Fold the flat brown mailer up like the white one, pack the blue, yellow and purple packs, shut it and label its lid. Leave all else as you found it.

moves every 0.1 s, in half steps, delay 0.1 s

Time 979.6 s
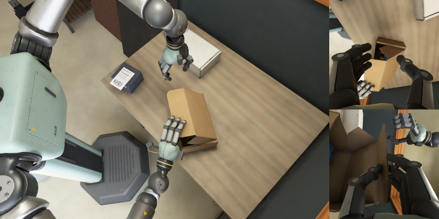C566 R492694319532481593463407494000t500490644i523512648m500505647r477499644e443660198 L492678367496600495595505530054t500537645i523465647m500465647r477465646e428587407

R508522504508502446500e518554548 L494496454508506476500
R510520502508502448500e516552552 L491494430512508464500e490478484
R510518502508502452500i500479490e514550552 L491492414514512454500
R506510502504502470500 L491492408514514452500
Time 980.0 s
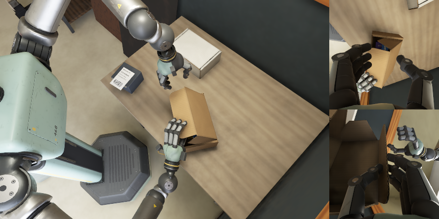C566 R494698319522465591431428489000t500490644i523512648m500505647r477499644e447671209 L491678353522598502595478523054t500537645i523465647m500465647r477465646e426582404

L493498412514512454500
L500516432510510464500
R498498500500502498500 L508536456508506474500
L516550482
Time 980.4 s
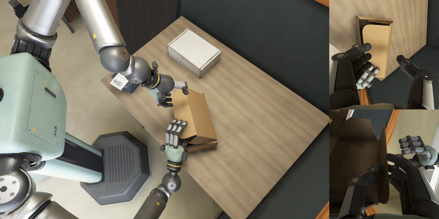C566 R494699319521463591428431489000t500490644i523512647m500505647r477499644e447672210 L492681338548587508586451514054t500537645i523465647m500465647r477465646e431581391

L518550500500502496500e528528484
L516538508
L512524506
L504512504
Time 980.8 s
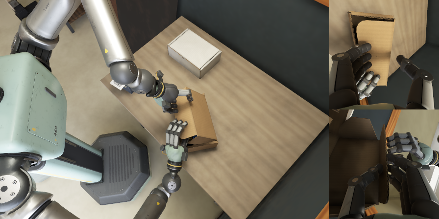C566 R495699319521463591428431489000t500490644i523512647m500505647r477499644e447672210 L496690338550587508586450513054t500537645i523465647m500465647r477465646e435585389

L500502502
hold
Ri500479490m500487494r500496498
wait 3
R496496504
hold
